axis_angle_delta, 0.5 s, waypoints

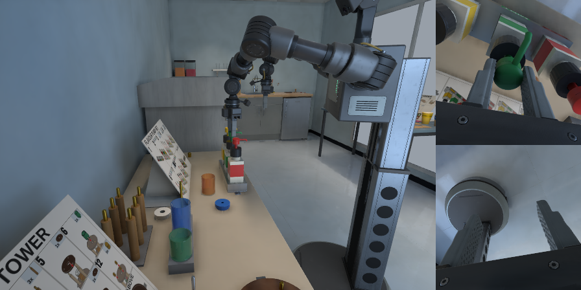R 451 -311 300, 0 0 -100, 14 -99 0, 64. L 558 131 226, 0 0 -100, -56 83 0, 30. Base. Camera 331 1155 486, 26 -92 -29, -96 -27 -1

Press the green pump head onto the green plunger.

right position: 0.1 0.0 0.0
left position: 0.0 0.1 -1.0; rotation: -0.10 0.95 -0.28 0.1; gripper: 2.1
base: 0.0 0.0 0.0
